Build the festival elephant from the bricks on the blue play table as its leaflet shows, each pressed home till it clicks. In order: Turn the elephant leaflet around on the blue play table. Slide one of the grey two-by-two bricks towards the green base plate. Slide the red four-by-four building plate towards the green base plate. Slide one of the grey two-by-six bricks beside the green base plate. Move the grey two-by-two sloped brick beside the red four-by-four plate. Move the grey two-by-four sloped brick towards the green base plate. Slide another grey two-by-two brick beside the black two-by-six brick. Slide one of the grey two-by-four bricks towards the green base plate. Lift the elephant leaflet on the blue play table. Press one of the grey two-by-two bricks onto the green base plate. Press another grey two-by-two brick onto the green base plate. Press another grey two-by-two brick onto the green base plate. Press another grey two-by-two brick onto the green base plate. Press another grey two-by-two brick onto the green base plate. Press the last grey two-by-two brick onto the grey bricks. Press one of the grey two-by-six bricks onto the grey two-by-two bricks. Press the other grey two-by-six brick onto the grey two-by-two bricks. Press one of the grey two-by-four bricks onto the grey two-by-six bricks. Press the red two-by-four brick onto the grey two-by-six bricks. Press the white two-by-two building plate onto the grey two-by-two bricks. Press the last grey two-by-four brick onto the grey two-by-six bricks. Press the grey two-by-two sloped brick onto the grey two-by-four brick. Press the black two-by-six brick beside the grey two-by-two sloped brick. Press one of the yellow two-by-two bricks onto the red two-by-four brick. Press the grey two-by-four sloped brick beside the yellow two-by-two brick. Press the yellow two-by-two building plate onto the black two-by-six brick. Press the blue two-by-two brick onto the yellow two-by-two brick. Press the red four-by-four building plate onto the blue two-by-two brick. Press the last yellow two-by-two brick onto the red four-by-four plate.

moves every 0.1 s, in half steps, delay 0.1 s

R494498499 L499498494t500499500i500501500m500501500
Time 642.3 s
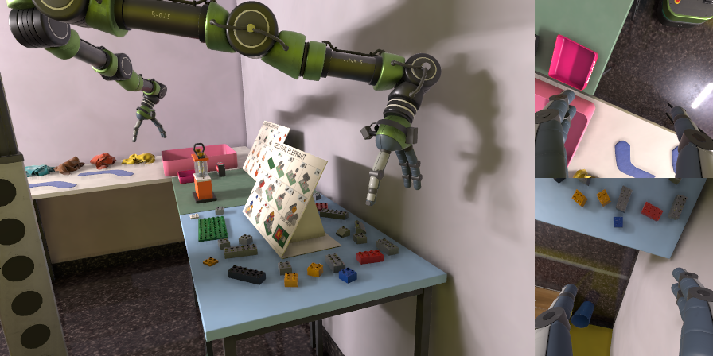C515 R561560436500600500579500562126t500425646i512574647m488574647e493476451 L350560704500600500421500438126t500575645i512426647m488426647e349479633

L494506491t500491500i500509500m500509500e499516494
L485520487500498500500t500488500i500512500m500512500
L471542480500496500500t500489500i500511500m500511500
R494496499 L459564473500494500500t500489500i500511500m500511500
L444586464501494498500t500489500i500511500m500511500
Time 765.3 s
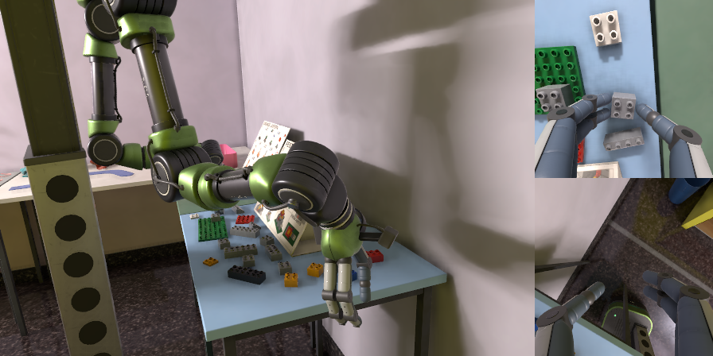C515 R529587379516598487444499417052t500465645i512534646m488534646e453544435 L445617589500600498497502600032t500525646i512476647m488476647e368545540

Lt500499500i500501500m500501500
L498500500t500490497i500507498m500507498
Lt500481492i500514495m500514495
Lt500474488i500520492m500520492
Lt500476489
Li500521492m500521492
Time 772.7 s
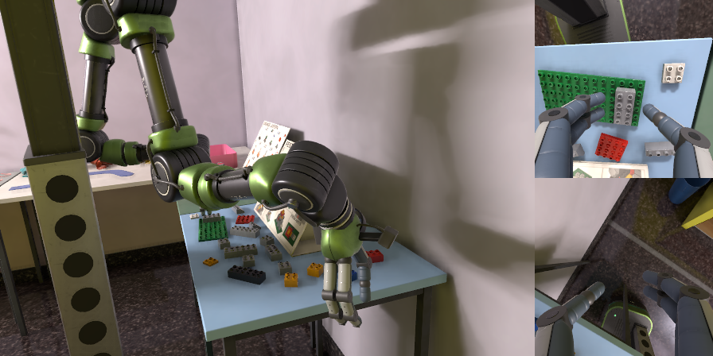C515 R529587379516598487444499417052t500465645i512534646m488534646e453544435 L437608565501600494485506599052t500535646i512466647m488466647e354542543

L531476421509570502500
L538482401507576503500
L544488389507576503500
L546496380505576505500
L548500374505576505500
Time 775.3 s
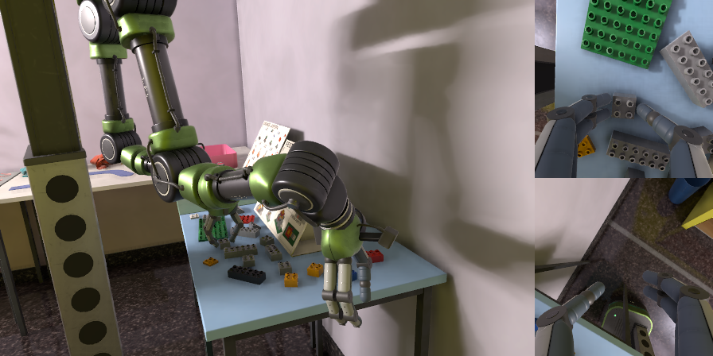C515 R529587379516598487444499417052t500465645i512534646m488534646e453544435 L459617513493599510593503537034t500526646i512475647m488475647e376546550

Lt500495500i500505500m500505500
Lt500499500i500501500m500501500
Lt500490497i500507498m500507498
Lt500481492i500514495m500514495
Lt500474488i500520492m500520492
Lt500476489
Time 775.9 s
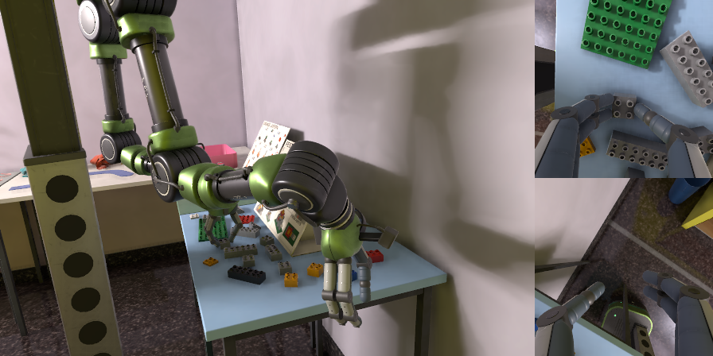C515 R529587379516598487444499417052t500465645i512534646m488534646e453544435 L459616513493599510593503537027t500521645i512478647m488478647e376546550

Li500521492m500521492
hold
hold
L498490500
L498478500
L498460500
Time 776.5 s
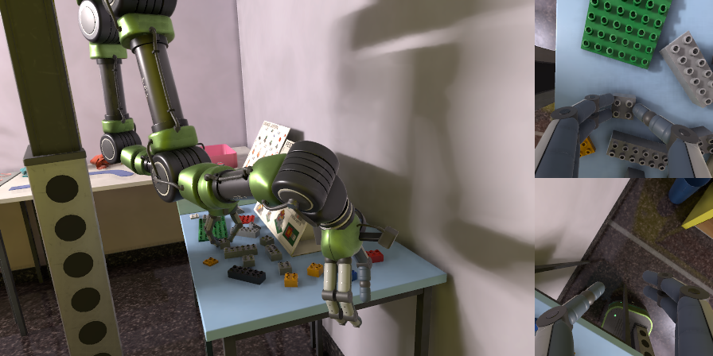C515 R529587379516598487444499417052t500465645i512534646m488534646e453544435 L459616513493599510593503537025t500520644i512479646m488478647e376546550

L495450505
L490450527500504500500t500484494i500518493m500518493
L482458554500510502500t500492498i500508498m500508498
L474472584500514502500t500512509i500492506m500492506
L478484571t500510508i500494506m500494506
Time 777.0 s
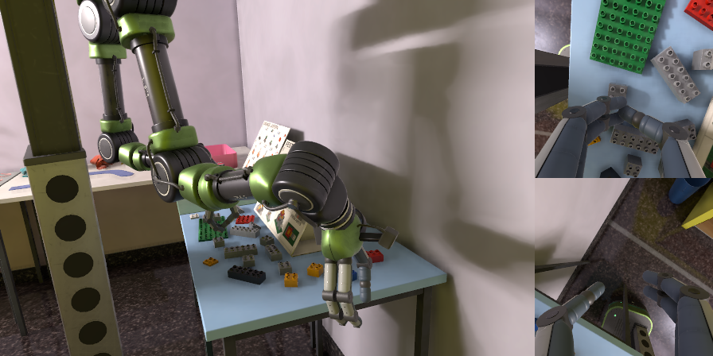C515 R529588379516598487444499417052t500465645i512534646m488534646e453544435 L458607517493599510594503535000t500502637i512495641m488495641e373546553

L485494542500506500500t500507506i500497504m500497504
R498498500 Lt500500502i500502501m500502501
Lt500497501i500505500m500505500
Lt500496500i500505500m500505500
Lt500507500i500493500m500493500
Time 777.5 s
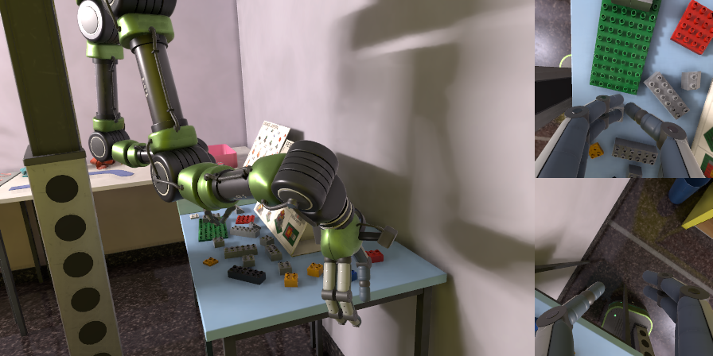C515 R529587379516598487444499417052t500465645i512534646m488534646e453544435 L455605526493599510595503530000t500509646i512493647m488492647e366544555

L498498499t500517500i500483500m500483500
L497500495t500523500i500480500m500480500
L496500491t500520500i500479500m500479500
L497502486
L497504480500500498500
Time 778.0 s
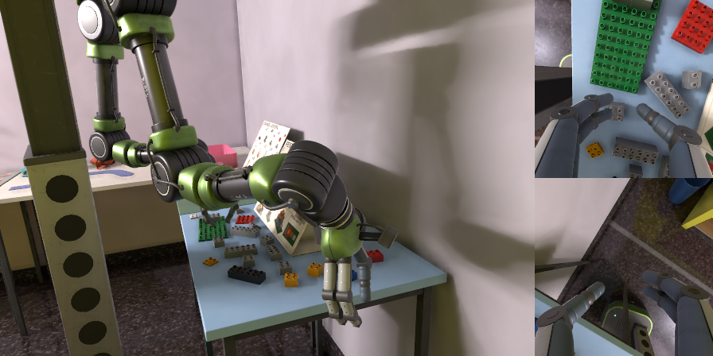C515 R529587379516598487444499417052t500465645i512534646m488534646e453544435 L455605525493599510595503530038t500529646i512475647m488474647e366545555

L497506478
L496506476t500501500
L495508479
L495508481502502500500
L496508484
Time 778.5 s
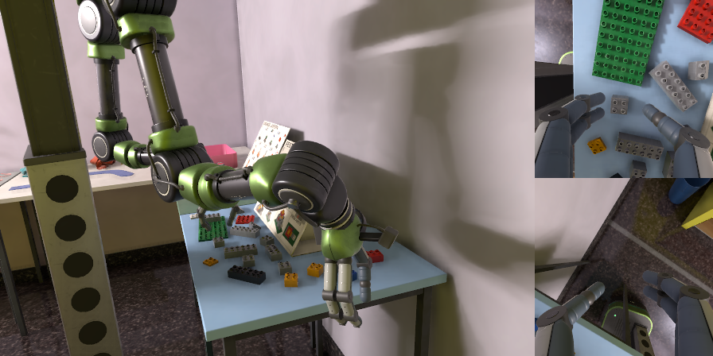C515 R529587379516598487444499417052t500465645i512534646m488534646e453544435 L455606520494599510595503530052t500535646i512466647m488466647e368545555

L497506488
L496504493
hold
hold
hold
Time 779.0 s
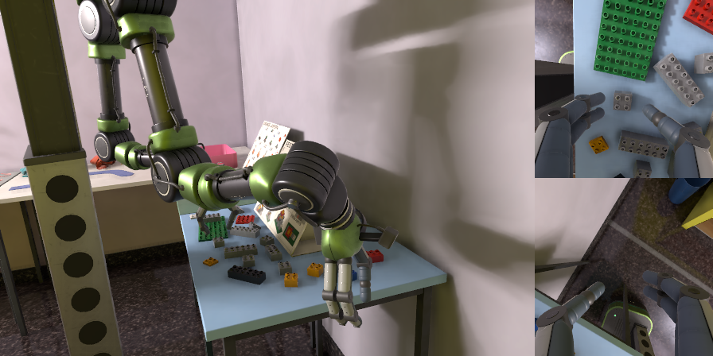C515 R529587379516598487444499417052t500465645i512534646m488534646e453544435 L454608517494599511596502529052t500535646i512466647m488466647e370545555

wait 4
L498522499498498499500t500495500i500505500m500505500
L497542495
L497550495t500495500i500505500m500505500
L499542496t500495500i500505500m500505500
L498526499t500495500i500505500m500505500
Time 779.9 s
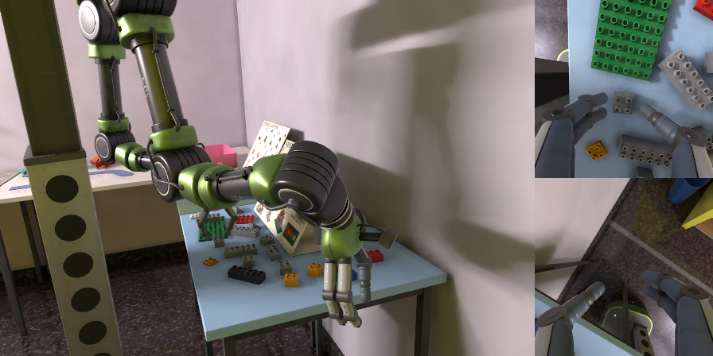C515 R529587379516598487444499417052t500465645i512534646m488534646e453544435 L454613517495599510595502530043t500530646i512471647m488470647e370545555

L498512500t500495500i500505500m500505500
Lt500495500i500505500m500505500
Lt500495500i500505500m500505500
Lt500495500i500505500m500505500
Lt500495498i500503499m500503499
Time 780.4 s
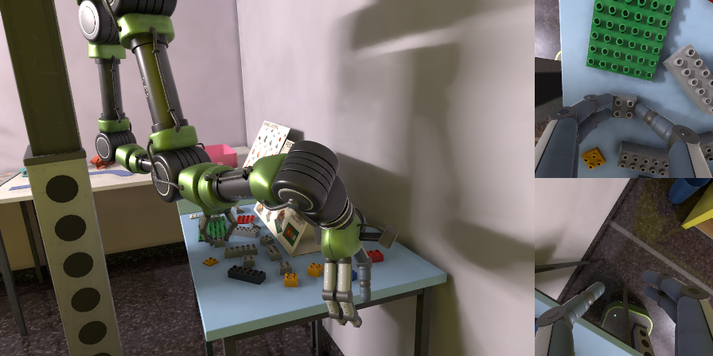C515 R529587379516598487444499417052t500465645i512534646m488534646e453544435 L454617516495599510595502530029t500523646i512477647m488477647e371545554

Lt500486495i500510497m500510497
Lt500477490i500517494m500517494
Lt500475489i500520492m500520492
Li500521492m500521492
hold
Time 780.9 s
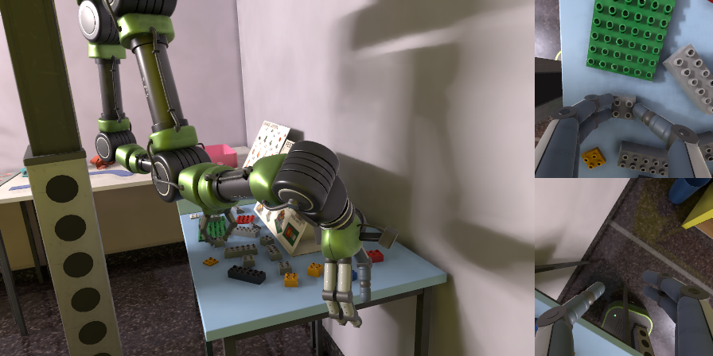C515 R529587379516598487444499417052t500465645i512534646m488534646e453544435 L454616516495599510595502530025t500520644i512478647m488478647e371545554

hold
L498490500t500477490
L498478500
L498460500
L497450505
L493452524500502500500t500483493i500519493m500518493
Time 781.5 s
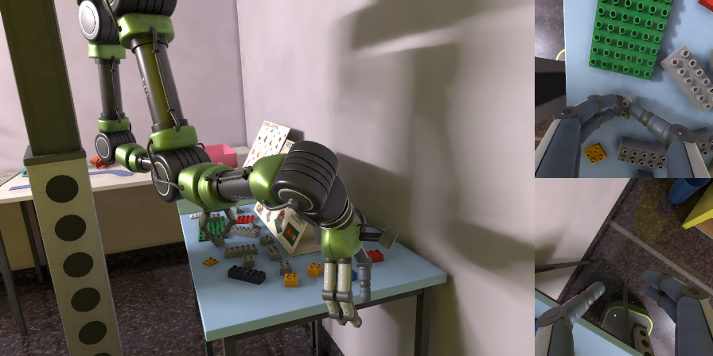C515 R529587379516598487444499417052t500465645i512534646m488534646e453544435 L454613516495599510595502530017t500515643i512482646m488481646e370545555

L490460552500506502500
L482474582500508502500
L479482604499510502500
L477492614499510502500
L479500614500510502500t500484494i500520491m500520492
